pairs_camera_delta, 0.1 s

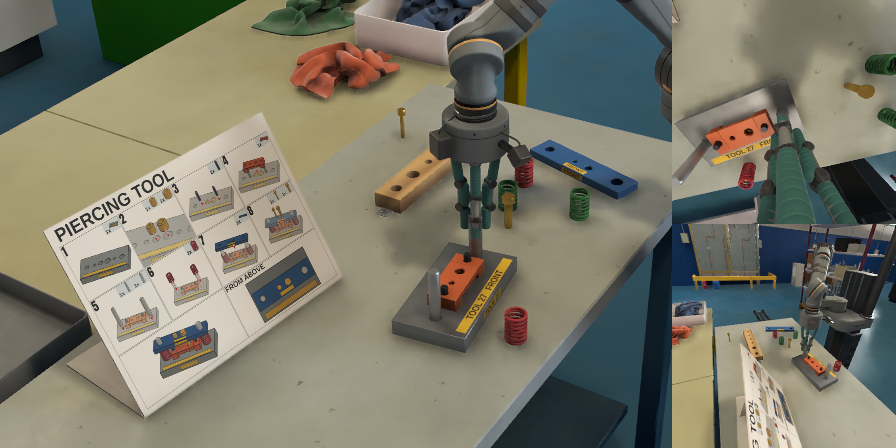R 221 0 1757, 7 83 55, 11 -56 82, 21. Base. Camera 1081, -8 -83 -55

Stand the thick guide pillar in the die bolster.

position x=+2 y=+6 z=+4 rotation rx=+0.1 ry=+0.6 rz=-0.9 grip=-11 | base forward=+0 left=+0 turn_left=+0.0
